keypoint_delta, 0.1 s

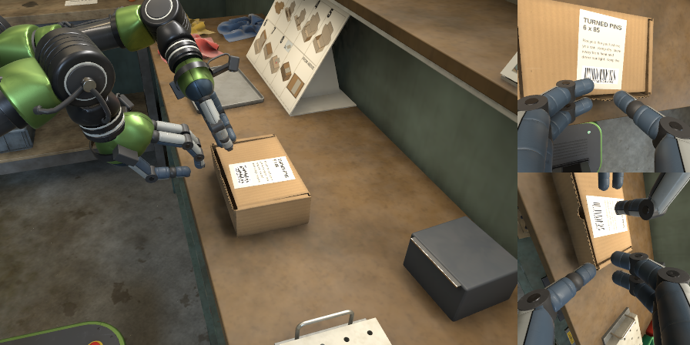R -115 402 565, 69 64 35, 67 -74 5, 16, tips 0 -17 146, 12 16 146, -12 16 147. L -62 420 666, 41 89 -21, 16 -29 -94, 21, tips 0 19 146, 12 -19 147, -12 -19 147. Base. Camera 554, 0 60 80, 100 0 0

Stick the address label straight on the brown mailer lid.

R500500500497504500503497500t500500500i500500500m500500500 L471495507533488527537480520t500500500i500501500m500500500 B500500500
